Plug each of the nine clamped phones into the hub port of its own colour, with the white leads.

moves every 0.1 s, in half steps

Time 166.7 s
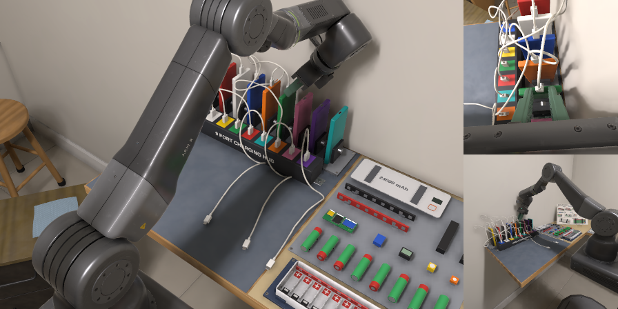C541 R532666501454582535561500579023e496577423

R504486488
R509476478
R497462456
R478456436498502499500
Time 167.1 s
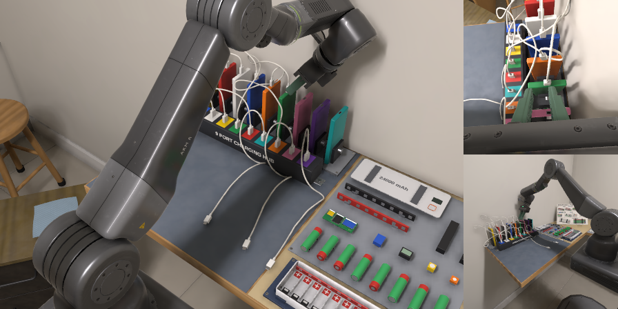C541 R532660495455582535561500579023e495573420

R455454415484510496500
R437460402467520490500
R426468394451528487500
R426476387441534484500
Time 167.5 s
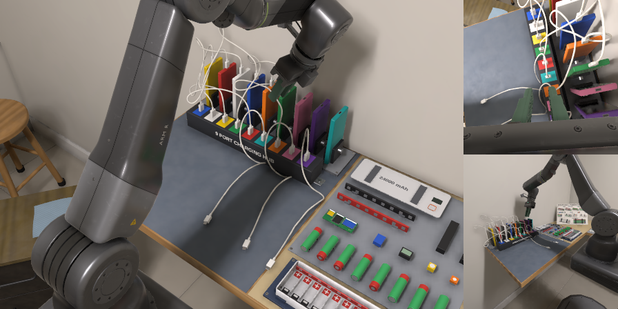C541 R519652474465592519573514566023e481556408

R442496382436538481500
R458516374434540480500
R472534372433540482500
R480544374433540482500
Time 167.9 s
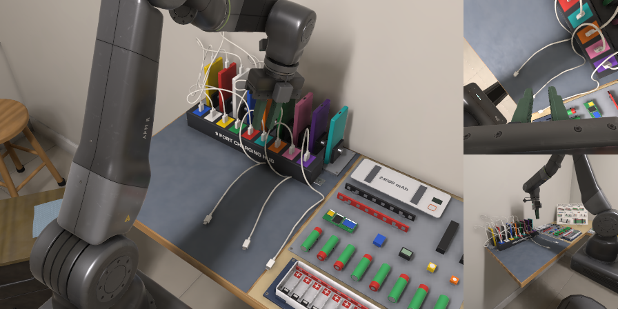C541 R511657448478596482591527532023e471548403

R486550375433540482500
R487552377433540482500
R485558381433540482500
R482564388434540480500
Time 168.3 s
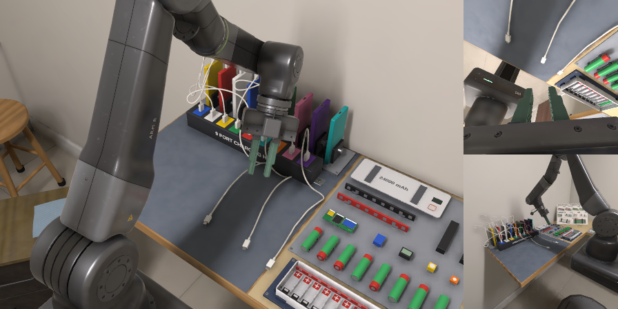C541 R508668423479581445598520492023e473553409

R480580405434538480500
R478594427439536483500
R479592452457526488500
R481576471477514493500
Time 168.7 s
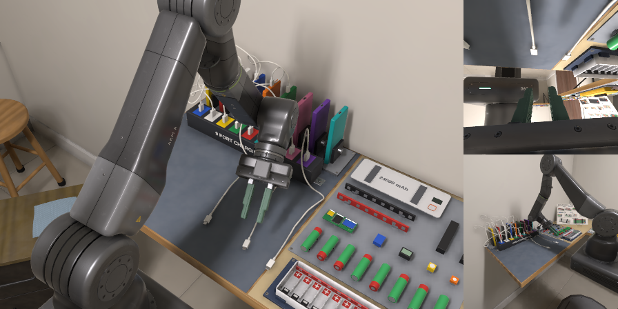C541 R504687409472559424594501466023e484570425

R484554483
R489536490
R496518496
hold
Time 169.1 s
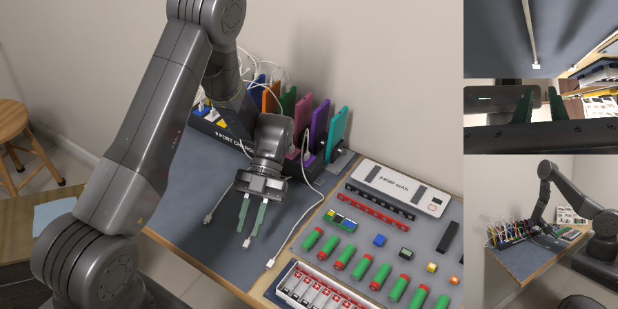C541 R503694407472558423594500465023e486577429

hold
hold
R498508499500502500500
R497518501500504500500
R498526504500504500500
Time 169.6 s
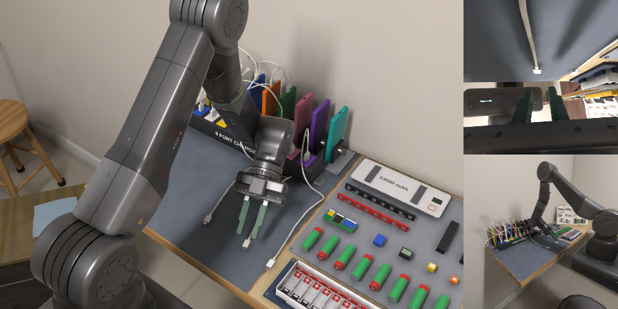C541 R502696408470557424593500464023e487578430

R497530505500504500500
R496530503
R498526499500502500500
R498518499
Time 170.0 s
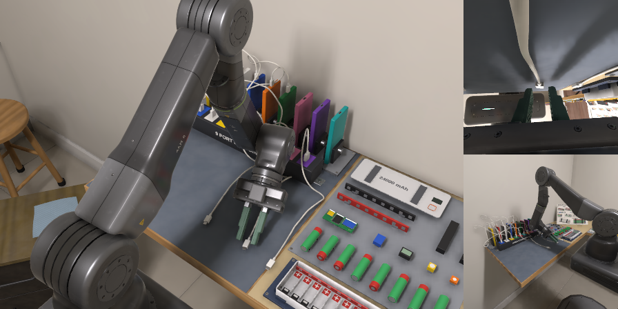C541 R502702408469557424592500462023e489583433

R498512499
hold
hold
R501498498500500500477
hold
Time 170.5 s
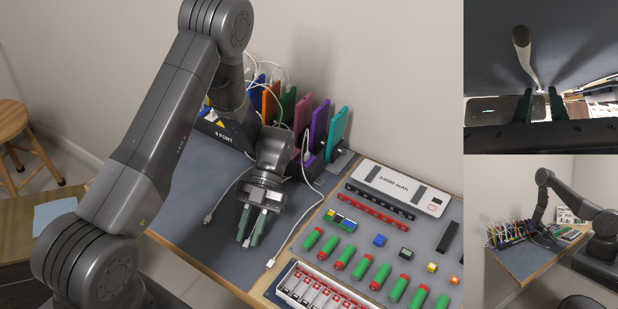C541 R502703409469557424592500462023e490585434

hold
R498500499
hold
hold
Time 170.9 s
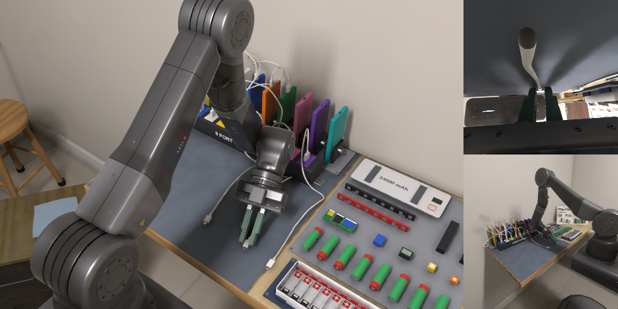C541 R502703409469557424592500462011e490585434

hold
hold
R500484500
R503464504503500499500
R505440507508496502500
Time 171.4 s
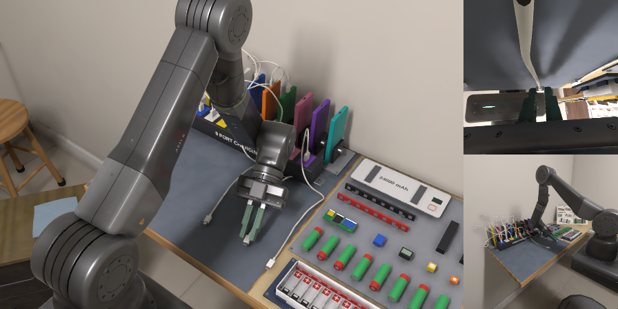C541 R503698409469558425593501462011e489582432

R508420511516490504500
R512402521530480508500
R516392535546470512500
R527398558555464514500
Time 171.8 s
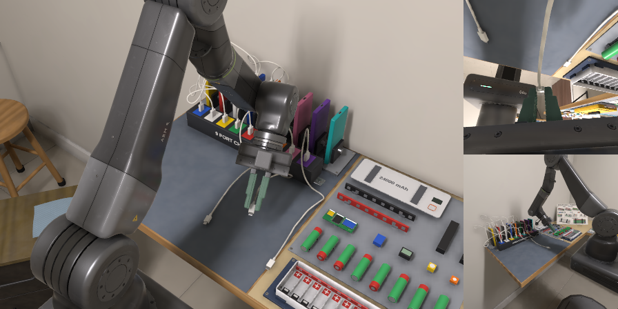C541 R506678416476575438597515481011e480562419

R536412580561462517500
R542430599563462518500
R545440607564460516500
R548446611564460516500
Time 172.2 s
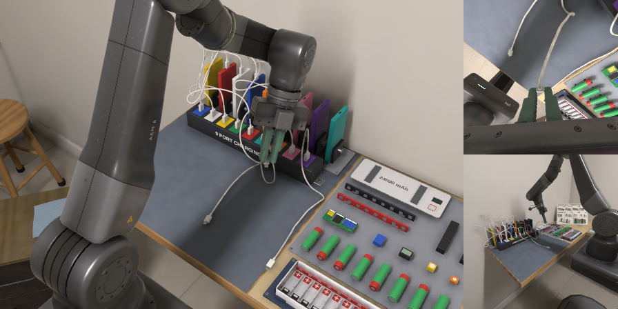C541 R515663437479593470594527519011e474551406

R548448611565460517500
R548450611565460517500
R549450609565460517500
R550456610565460517500
